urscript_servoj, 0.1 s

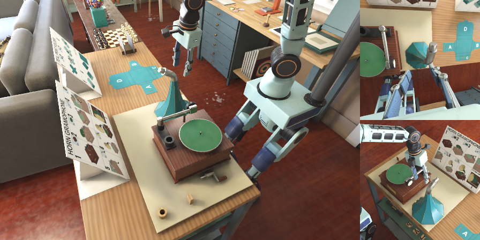R joints 40 5 21 109 -13 62 -25, 410 -187 309, 2 -19 -98, 20 -96 19, 59. Torso joints 341. Base. Camera 767 506 794, -32 -62 -72, -90 44 1
servoj([0.6988, 0.0848, 0.3727, 1.9002, -0.2260, 1.0901, -0.4328])
rq_move(145)
set_torso([0.341])
set_base([0.000, 0.000, 0.0000])

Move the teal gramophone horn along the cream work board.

servoj([0.7556, 0.1718, 0.3218, 1.7498, -0.1129, 1.2046, -0.4440])
